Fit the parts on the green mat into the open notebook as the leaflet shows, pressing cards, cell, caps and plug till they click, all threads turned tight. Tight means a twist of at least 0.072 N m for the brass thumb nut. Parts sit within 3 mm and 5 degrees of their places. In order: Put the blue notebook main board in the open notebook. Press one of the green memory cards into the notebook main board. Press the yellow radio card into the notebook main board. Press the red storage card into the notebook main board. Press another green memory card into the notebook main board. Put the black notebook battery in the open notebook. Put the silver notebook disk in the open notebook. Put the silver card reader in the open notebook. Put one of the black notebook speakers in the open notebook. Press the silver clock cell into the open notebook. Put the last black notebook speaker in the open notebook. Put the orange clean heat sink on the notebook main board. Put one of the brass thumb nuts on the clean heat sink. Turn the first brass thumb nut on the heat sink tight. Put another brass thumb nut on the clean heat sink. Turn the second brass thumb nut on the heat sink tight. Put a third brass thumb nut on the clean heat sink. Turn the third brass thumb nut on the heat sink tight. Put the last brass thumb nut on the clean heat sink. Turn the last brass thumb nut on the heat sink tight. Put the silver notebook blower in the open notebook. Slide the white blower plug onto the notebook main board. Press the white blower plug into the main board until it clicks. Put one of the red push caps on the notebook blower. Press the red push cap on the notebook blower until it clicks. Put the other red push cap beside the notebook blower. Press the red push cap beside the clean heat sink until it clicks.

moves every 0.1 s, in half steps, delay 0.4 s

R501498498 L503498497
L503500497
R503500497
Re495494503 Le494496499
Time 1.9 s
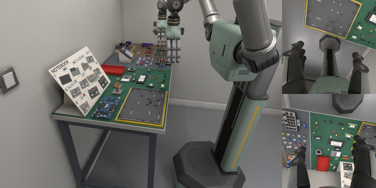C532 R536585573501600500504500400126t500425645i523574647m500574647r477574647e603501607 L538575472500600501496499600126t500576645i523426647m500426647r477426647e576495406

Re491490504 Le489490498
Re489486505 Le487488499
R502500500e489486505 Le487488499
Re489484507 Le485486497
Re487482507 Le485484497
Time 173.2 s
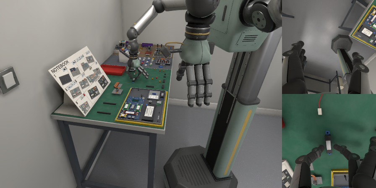C532 R488648554501600499599499487024t500478645i523602629m500520647r477602629e532529591 L538566368500600501483499598126t500576645i523426647m500426647r477426647e600484333

hold
Rt500505500m500494500
Rt500505500m500494500
Rt500505500m500494500
Rt500505500m500494500
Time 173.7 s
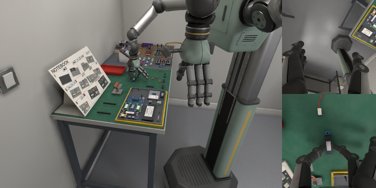C532 R488648554501600499599499487017t500481645i523602629m500516647r477602629e532529591 L538566368500600501483499598126t500576645i523426647m500426647r477426647e600484333

Rt500502499m500497498
Rt500504498i500499502m500492496r500498502
Rt500504498i500497503m500492496r500494505
Rt500506498i500494505m500490497
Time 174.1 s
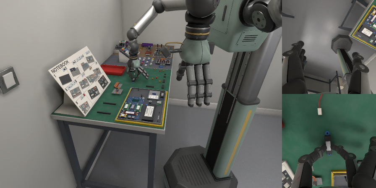C532 R488648554501600499599499487007t500486645i523602629m500511648r477602629e532529591 L538566368500600501483499598126t500576645i523426647m500426647r477426647e600484333

Rt500506498i500494505m500491497r500494505
Rt500507498i500494505m500489496r500494505
Ri500494505m500489495r500493505
Ri500493505r500493505
R502498500t500507497i500493505r500494504
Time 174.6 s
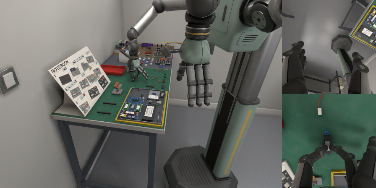C532 R488648554501600499599499487001t500488644i523598633m500507646r477597633e532529591 L538566368500600501483499598126t500576645i523426647m500426647r477426647e600484333

R502488500r500494504
R502474500i500495503
R504454498
R509444487
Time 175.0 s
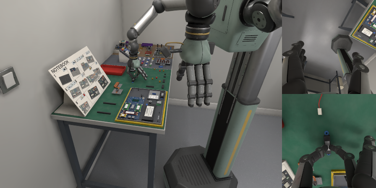C532 R488648554501600500599499487001t500489644i523591638m500507646r477590639e532529591 L538566368500600501483499598126t500576645i523426647m500426647r477426647e600484333

R517456452i500497501
R528478419e471496473
R531492403i500497502e462504462
R534498398500502500500i500496502e457506454
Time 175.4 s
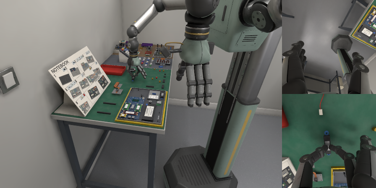C532 R488641553500600499599500487001t500489644i523586642m500507646r477585642e534525594 L537566368500600501483499598126t500576645i523426647m500426647r477426647e600484333

R536500398
R536498398i500499500
R536500400500502500500i500499500
R536500400i500498501
